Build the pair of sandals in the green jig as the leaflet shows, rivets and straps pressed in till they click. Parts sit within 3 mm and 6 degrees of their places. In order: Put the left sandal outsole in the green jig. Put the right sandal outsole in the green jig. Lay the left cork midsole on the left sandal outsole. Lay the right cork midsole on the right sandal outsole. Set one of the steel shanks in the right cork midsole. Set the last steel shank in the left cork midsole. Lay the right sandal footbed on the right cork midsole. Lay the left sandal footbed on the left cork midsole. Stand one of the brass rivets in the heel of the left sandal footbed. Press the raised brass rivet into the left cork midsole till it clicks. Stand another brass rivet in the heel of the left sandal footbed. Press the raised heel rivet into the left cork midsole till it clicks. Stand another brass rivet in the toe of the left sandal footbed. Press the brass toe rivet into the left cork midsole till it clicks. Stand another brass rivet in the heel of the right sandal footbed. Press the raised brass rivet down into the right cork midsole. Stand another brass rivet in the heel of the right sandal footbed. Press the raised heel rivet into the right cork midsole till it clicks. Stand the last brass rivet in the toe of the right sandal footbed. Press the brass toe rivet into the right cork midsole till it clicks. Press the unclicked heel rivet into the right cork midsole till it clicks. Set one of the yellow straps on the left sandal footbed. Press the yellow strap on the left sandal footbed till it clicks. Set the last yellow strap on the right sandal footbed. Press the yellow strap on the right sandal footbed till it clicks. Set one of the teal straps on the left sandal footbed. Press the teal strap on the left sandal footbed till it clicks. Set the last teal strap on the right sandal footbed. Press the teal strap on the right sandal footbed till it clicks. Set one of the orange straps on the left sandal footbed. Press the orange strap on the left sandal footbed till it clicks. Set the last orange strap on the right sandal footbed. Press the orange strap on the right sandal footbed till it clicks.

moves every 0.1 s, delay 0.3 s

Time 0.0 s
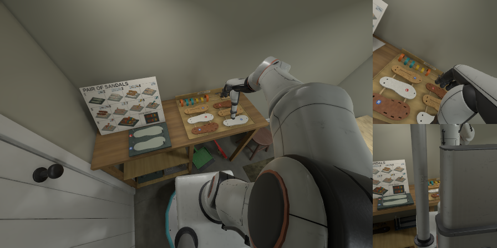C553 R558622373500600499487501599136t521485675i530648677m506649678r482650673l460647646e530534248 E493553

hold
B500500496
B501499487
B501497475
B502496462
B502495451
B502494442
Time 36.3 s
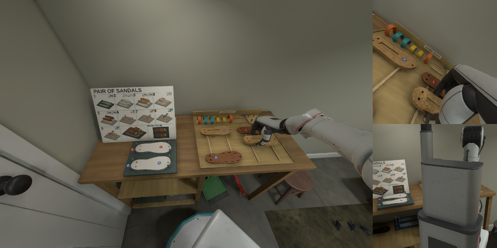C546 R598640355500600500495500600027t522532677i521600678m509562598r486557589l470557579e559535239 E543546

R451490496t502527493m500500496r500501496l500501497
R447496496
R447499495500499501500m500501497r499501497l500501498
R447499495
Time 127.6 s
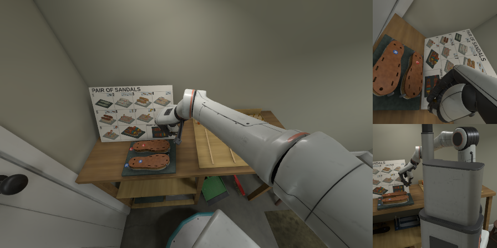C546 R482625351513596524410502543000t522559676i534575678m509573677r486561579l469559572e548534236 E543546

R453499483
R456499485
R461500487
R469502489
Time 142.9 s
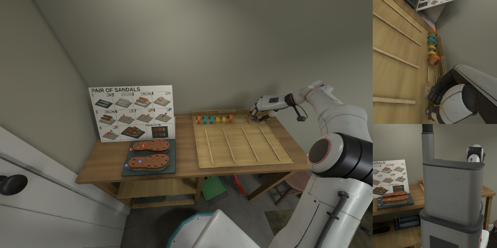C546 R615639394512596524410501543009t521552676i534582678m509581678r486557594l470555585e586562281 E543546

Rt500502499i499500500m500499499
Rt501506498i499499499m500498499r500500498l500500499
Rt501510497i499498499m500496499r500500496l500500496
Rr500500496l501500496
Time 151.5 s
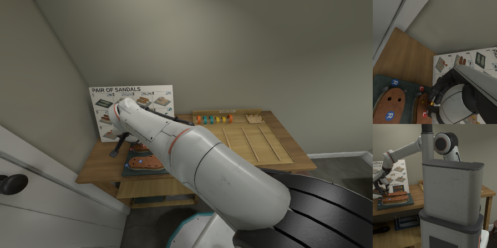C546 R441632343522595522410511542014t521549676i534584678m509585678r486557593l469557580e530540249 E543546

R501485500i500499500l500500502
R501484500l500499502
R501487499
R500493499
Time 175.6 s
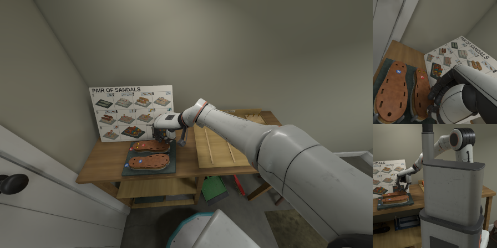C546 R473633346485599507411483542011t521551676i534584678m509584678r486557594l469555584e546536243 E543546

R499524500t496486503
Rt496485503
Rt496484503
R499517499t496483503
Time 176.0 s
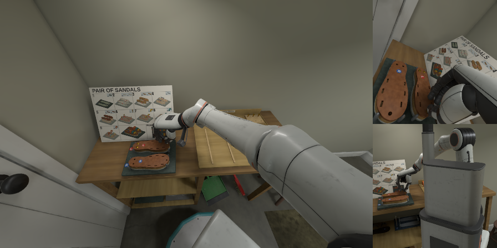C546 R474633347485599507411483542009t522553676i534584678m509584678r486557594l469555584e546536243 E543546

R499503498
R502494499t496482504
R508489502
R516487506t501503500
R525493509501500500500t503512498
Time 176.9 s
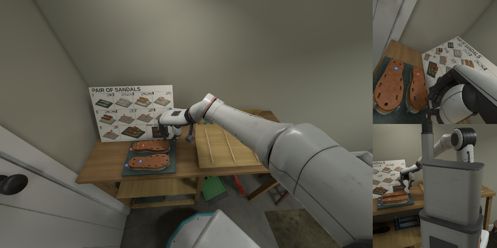C546 R482629349485598508411483541019t520544678i534584678m509584678r486557594l469555584e548535241 E543546

R549501520501501496500
R548500520502500496500
R548500520502500496500
R549500520502501495500
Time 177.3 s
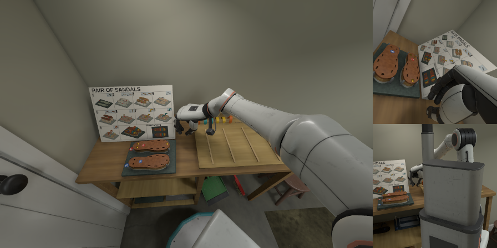C546 R502628358487599510410484541013t521549677i534584678m509584678r486557594l469555584e550536245 E543546

R548500520502501495500
R548500520502501495500
R548500520502500495500
R547499520503500496500
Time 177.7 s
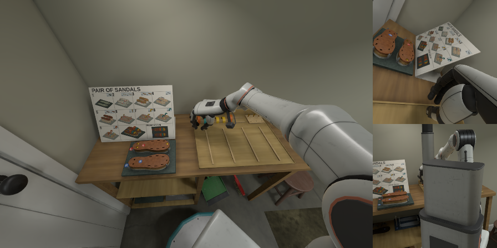C546 R523628367493599514410488541013t521549677i534584678m509584678r486557594l469555584e553537251 E543546

R548499521503501496500
R547500519502501495500
R547500519502501495500
R548500520503501495500
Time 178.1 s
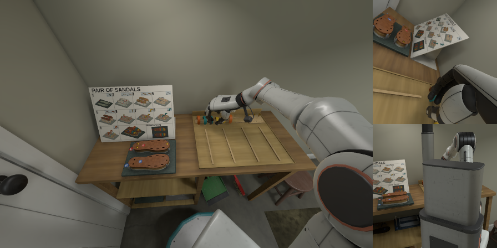C546 R547628378499598517409492541013t521549677i534584678m509584678r486557594l469555584e559541260 E543546

R548499520503500496500
R547499519502500496500
R548500519502501496500
R547500519502501496500
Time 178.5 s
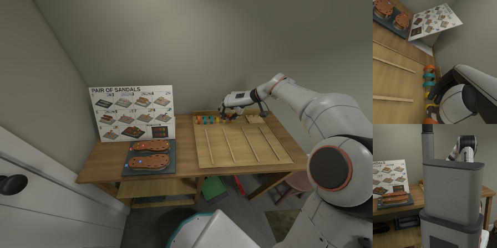C546 R568629388505598521409496541013t521549677i534584678m509584678r486557594l469555584e566546269 E543546

R546499519502501497500
R544499518502500497500
R540501517502500497500
R534503514
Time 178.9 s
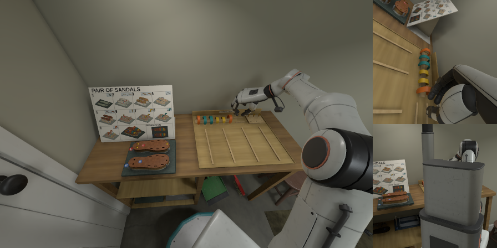C546 R586629396509597522409499542013t521549677i534584678m509584678r486557594l469555584e572552276 E543546

R525507510
R516511506
R506510502
R502504500
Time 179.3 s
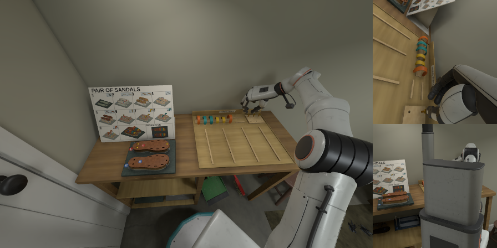C546 R603630403511597524409500542013t521549677i534584678m509584678r486557594l469555584e581563285 E543546

hold
hold
hold
hold
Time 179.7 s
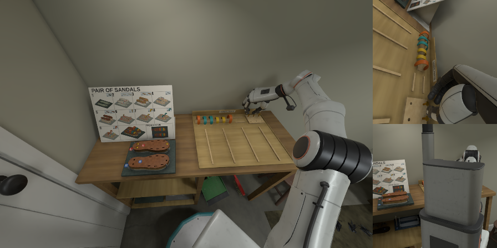C546 R606633405511596524409500542013t521549677i534584678m509584678r486557594l469555584e584568288 E543546

hold
R499498498
hold
R499498498
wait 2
R501503499
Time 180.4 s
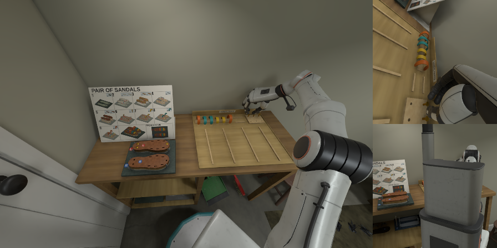C546 R605633405511596524409500542013t521549677i534584678m509584678r486557594l469555584e583567288 E543546

R501507500
R501510500500501499500
R500510500
R499508499501500500500
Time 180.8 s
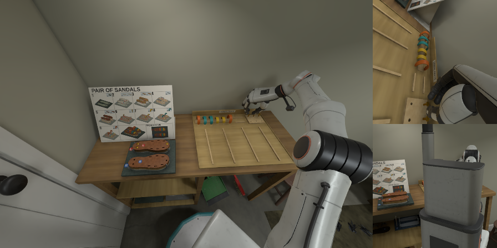C546 R606634405512596524409500542013t521549677i534584678m509584678r486557594l469555584e583567288 E543546

R500506499
hold
hold
hold
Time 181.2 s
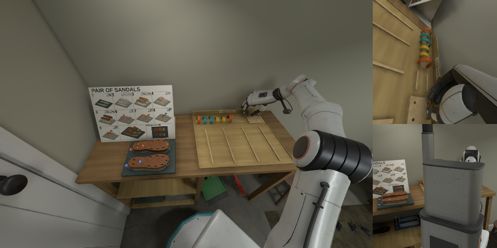C546 R606639405512596524410501543013t521549677i534584678m509584678r486557594l469555584e583567288 E543546

Rt500503500i500498500m500497500
Rt500505500i500496500m500495500
Rt500505500i500496500m500495500
Rt500505500i500495500m500495500
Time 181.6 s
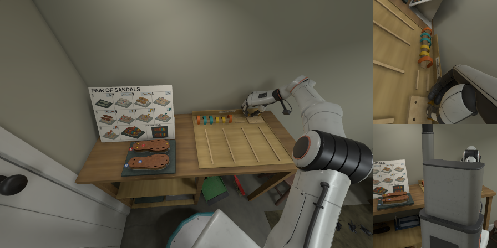C546 R606639405512596524410501543013t521549677i534584678m509584678r486557594l469555584e583567288 E543546

Rt500505500i499500500m500495500
Rt500501500i499499500m500499500
Rt501504498i499497499m500499499r500500498l501500499
Rt501506497i499495498m500499498r500500496l501501496
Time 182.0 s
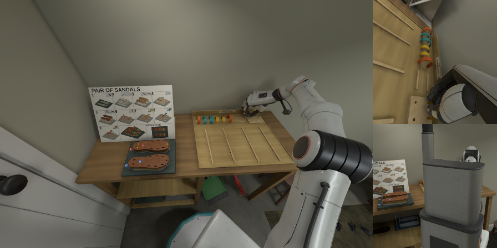C546 R606639405512596524410501543003t521554677i534580678m509577678r486557594l469555584e583567288 E543546

Rt501504498i499496498r500500496
Rt500505499i499495499m500498499r500500496l501501496
Rr500500496l500501497
R500496498r500500496l500501497
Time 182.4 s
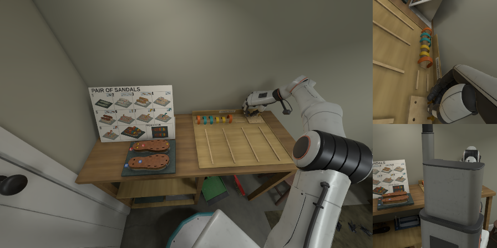C546 R606639405512596524410501543001t521556676i534580678m509576677r486557591l470556582e583567288 E543546

R500494498t501505499i500497499m500499500r500501496l500501497
R500492499
R500490499
R499484498r499502498
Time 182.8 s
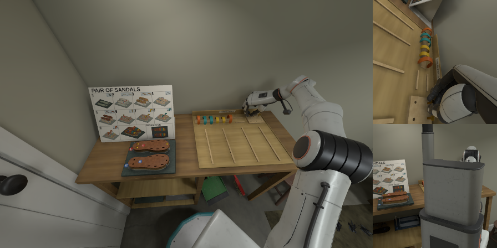C546 R606639405512596524410501543001t521555677i534579679m509576677r486557586l470557578e583567288 E543546

R499478498
R494474496
R487476492
R473483484
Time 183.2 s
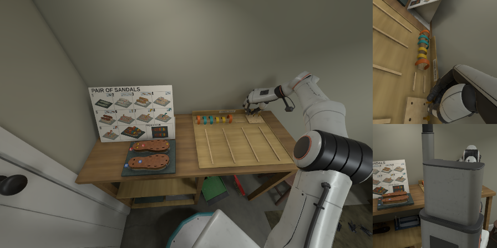C546 R606633405512596525410501543000t521556677i534579678m509576678r486558584l470558576e583566287 E543546

R461492478
R455498475
R454499474t502506498i499496498m500498499r500501499l500501499
R453498473r500501498l500501498
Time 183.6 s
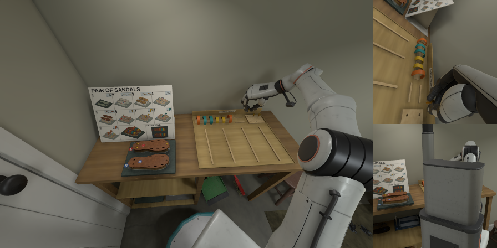C546 R597625400512596525410501543000t521556677i534579678m509576678r486559583l469558576e579560283 E543546

R453498474t502507498r500501497l500501497
R454499474i499495499r500501497
R454499474
R454498474
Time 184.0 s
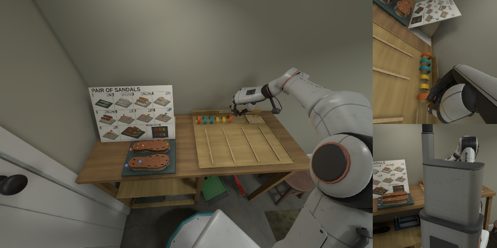C546 R577625389513596525410501543000t521557676i534579678m509576677r486560582l469559575e568546269 E543546

R453498474
R455499474
R454499474
R454499474
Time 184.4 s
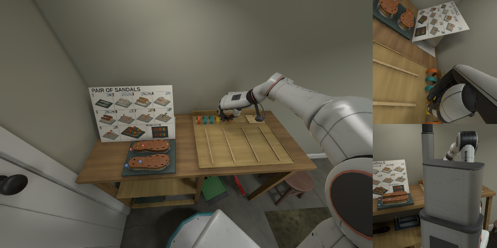C546 R557625378513596525410501543000t521557676i534579678m509575677r486560580l469559573e559539256 E543546

R454499474
R454499474
R454498474
R454498475
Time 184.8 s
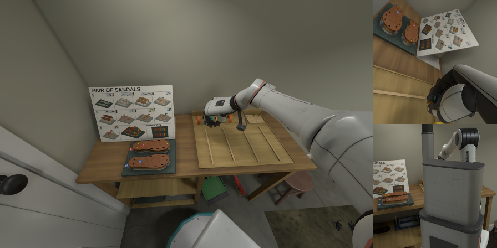C546 R536625367513596525410502543000t521557676i534579678m509575677r486560580l469559573e554535243 E543546

R454499474
R454499474
R454499474
R453499474
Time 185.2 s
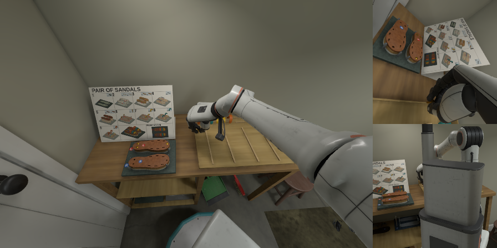C546 R516625356514596524410502543000t521557676i534579678m509575677r486560580l469559573e552534232 E543546

R454499474
R454499474
R454499474
R454499475
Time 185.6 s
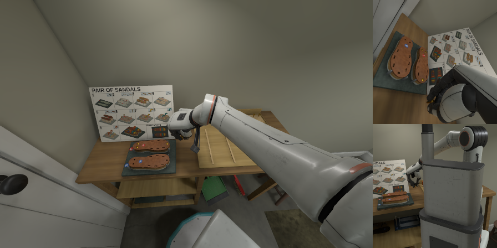C546 R496625344514596525410502543000t521557676i534579678m509575677r486560580l469559573e553534226 E543546

R454499475499499502500i498494497r499501499l500501499
R454499474
R455499474
R456500475t502506498i499495498m500500501
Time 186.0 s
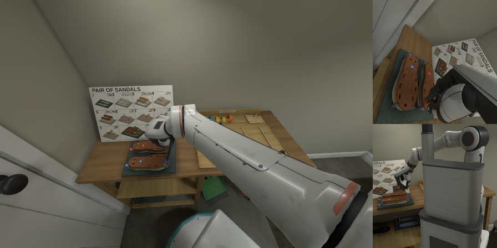C546 R476625333514596525410502543000t521557676i534579678m509575677r486560580l469559573e554534224 E543546

R458500477
R464501480
R472502483
R480505488
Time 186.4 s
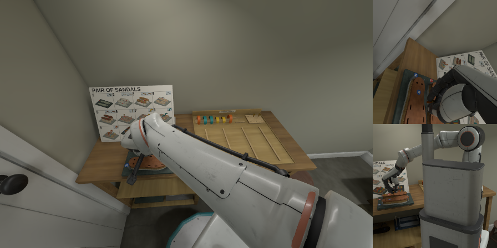C546 R456625322514596524409502542000t521557676i534579678m509575678r485561579l468560572e552534227 E543546

R488508493
R495506497
hold
R501499500500500501500
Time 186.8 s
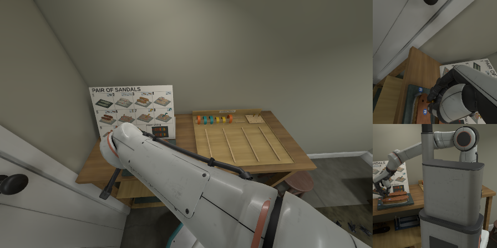C546 R444627316513596524409502542000t521557676i534579678m509576678r485561579l468560572e547534230 E543546

hold
R501500499500500500500m500499499
R500503498501500494500
R498505497502500490500
R498505500502500492500
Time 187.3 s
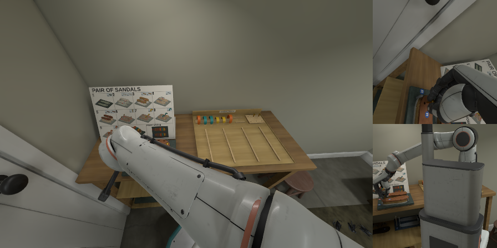C546 R443628315513596524409501542000t521557676i534579678m509576678r485561579l468560572e547534231 E543546

R500502501
R501502501
hold
R501502500
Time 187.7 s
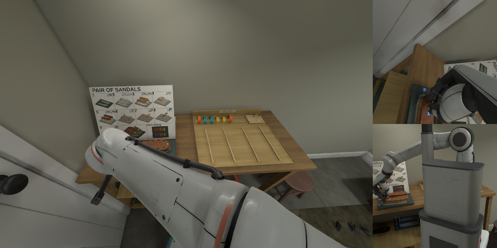C546 R443630315522594526410509542000t521557676i534579678m509575678r485561579l468560572e543534233 E543546

R501502500
R501502500
R501502500
hold
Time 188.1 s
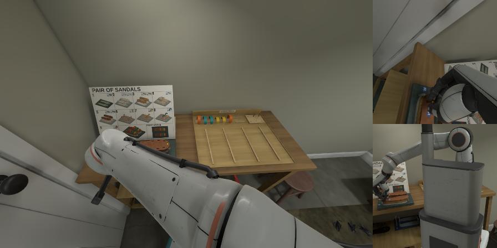C546 R443631315523594527410510542000t521557676i534579678m509575678r485561579l468560572e542535233 E543546

hold
hold
hold
hold
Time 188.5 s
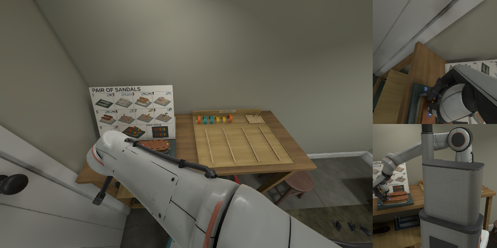C546 R443632315523594527410510542000t521557676i534579678m509575678r485561579l468560572e542535234 E543546

R502499501
hold
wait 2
Rt501503499i499497499
Rt500501500i500499500
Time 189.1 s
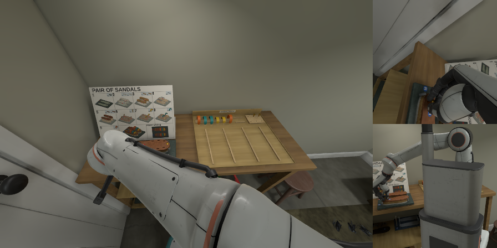C546 R443632316522594527410510542000t521557676i534579678m509575678r485561579l468560572e542535234 E543546

Rt500499500i500501500m500501500
Rt500498500i500502500m500502500
Rt500498500i500502500m500503500
Rt500497500i500503500m500504500
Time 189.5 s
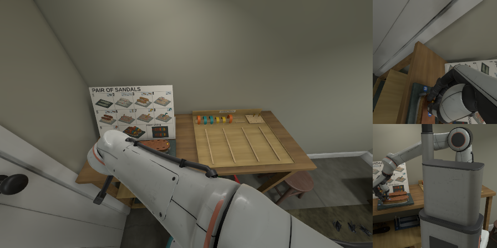C546 R443632316522594527410510542000t521557676i534579678m509575678r485561579l468560572e542535234 E543546

Rt500496500i500504500m500505500
Ri500504500m500505500
Ri500504500
hold
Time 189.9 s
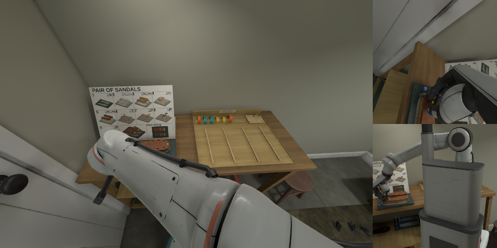C546 R443632316522594527410510542004t521554676i534582678m509578677r485561579l468560572e542535234 E543546

R501497500
R501490500m500499500
R501485500i500498500m500501500r501498503l500498503
R501482499t500499500i499497500r501499505
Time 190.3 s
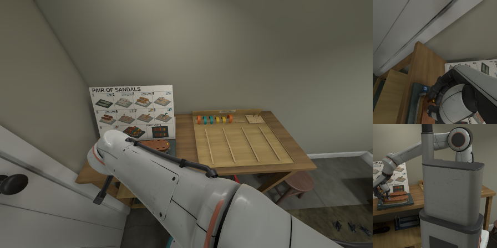C546 R443632316522594527410510542012t521551676i534586678m509583677r485561579l468560572e542535234 E543546

R501487499r501495507l501497508
Rt500498500r500498509l502496506
R501499500r499499506l502498507
Rr499501505l501499505
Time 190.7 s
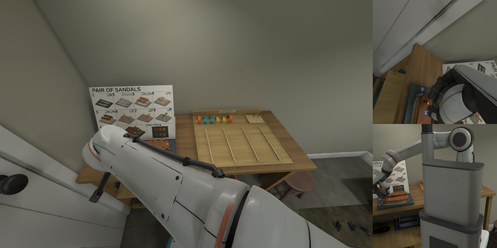C546 R443627316522594527410509542012t521551676i534585678m509583677r486559582l468558574e543534233 E543546

Rr500500503l501500503
R501499501498500504500r500500503l500500502
R500499503495500510500
R501498505493499514500
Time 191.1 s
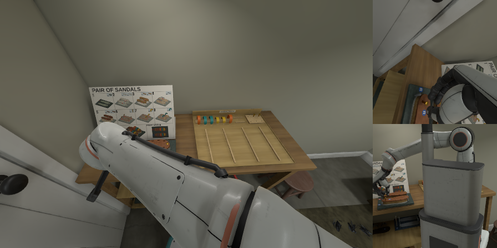C546 R443625316522594527410510542013t521549676i534584678m509584677r486557590l470555582e544534232 E543546

R501498505492499516500
R501498505493500516500
R501500504493500515500
R501500504494499514500
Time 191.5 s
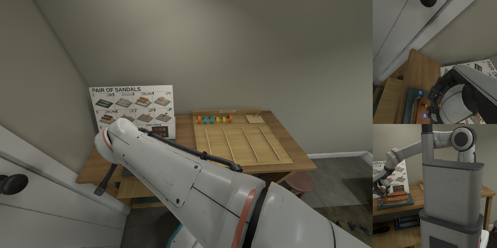C546 R442626316511597520409502541013t521549676i534584678m509584677r486557593l469555584e546534232 E543546

R500502504496500510500
R499505503497500506500
R499506502
R500504500
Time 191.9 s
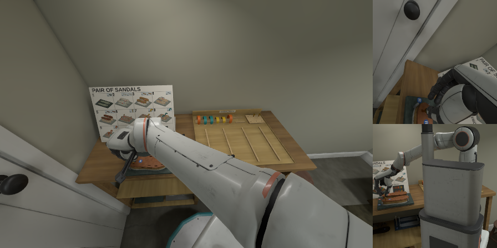C546 R441626318489599510410486541013t521549676i534584678m509584677r486557593l469555584e548534231 E543546

R500502499
R500501498
R499501498
R498502498
